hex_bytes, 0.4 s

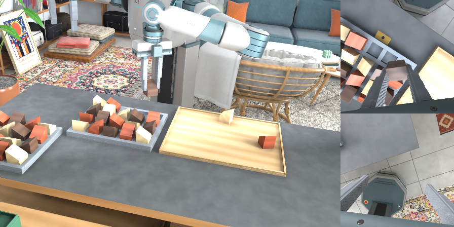R -408 363 1398, 0 100 0, -77 0 64, 128. L -36 489 1121, 0 100 0, 88 0 47, 39. Base. Camera 620, 3 47 88, 100 -7 0

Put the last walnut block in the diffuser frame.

8008008008008008000008E263089380180CB97CA5800800800
